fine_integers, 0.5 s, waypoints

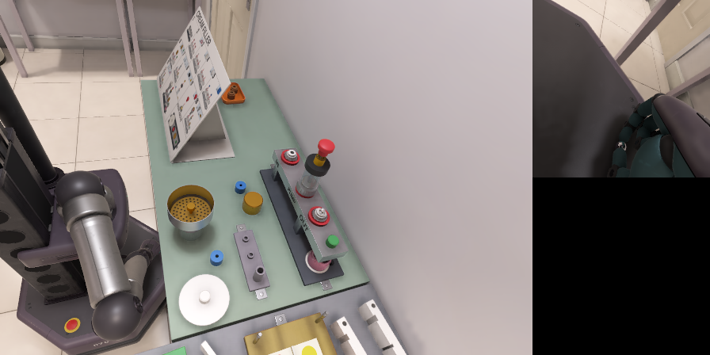R 185 9 257, 0 0 -100, 35 94 0, 2, tips 18 34 106, 18 58 108, 7 44 68, -10 41 60, -21 40 54. Base. Camera 258 -582 1476, 34 56 -75, 93 -31 19
18524,946,25717,-5517,-30928,-38,213,1752,3358,10638,1832,5752,10826,678,4390,6772,-998,4062,5983,-2141,4020,5436,0,0,0

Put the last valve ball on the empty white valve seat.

18524,946,28117,-5514,-30926,-46,0,1725,3540,10523,1947,5362,10652,673,4390,6761,-1017,3993,5969,-2098,4019,5440,20,-61,-1
